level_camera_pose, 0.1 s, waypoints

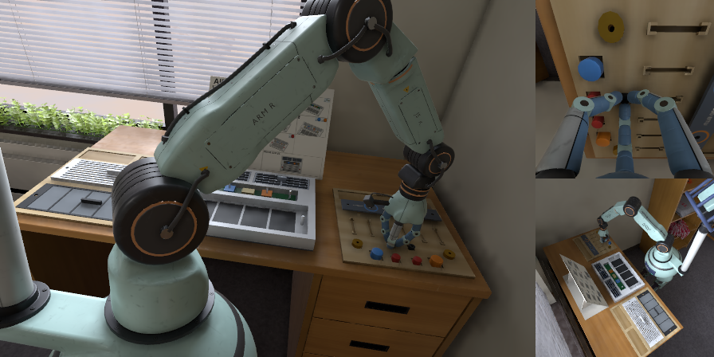R 359 538 578, 0 100 1, 58 -1 82, 10, tips 0 -13 147, 11 6 146, -11 6 147. Base. Camera 562, 4 54 84, 100 -7 0
R590635394500600501558499582010t500500500i500500500m500500500 B500500500

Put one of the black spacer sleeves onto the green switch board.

R590630395501600500558499582000t500505498i494496497m507496496
